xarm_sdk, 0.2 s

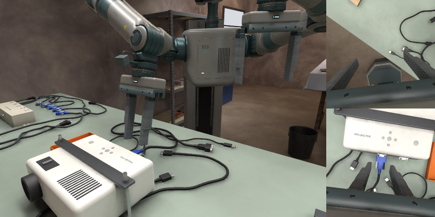R 679 -393 895, 18 -18 -97, -71 -71 0, 51. L 654 -34 1037, 0 0 -100, 0 -100 0, 128. Camera 1194 -345 1137, -95 6 -30, 7 100 -4
right.set_servo_cartesian([678.8, -393.1, 894.7, -179.9, -14.8, -44.9])
right.set_gripper_position(340)
left.set_servo_cartesian([653.8, -34.1, 1036.5, -179.9, 0.1, 0.0])
left.set_gripper_position(850)

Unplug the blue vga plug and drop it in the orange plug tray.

right.set_servo_cartesian([688.7, -402.9, 867.7, -179.8, -14.9, -45.0])
right.set_gripper_position(324)
left.set_servo_cartesian([654.1, -34.2, 1036.3, -179.9, 0.1, 0.0])
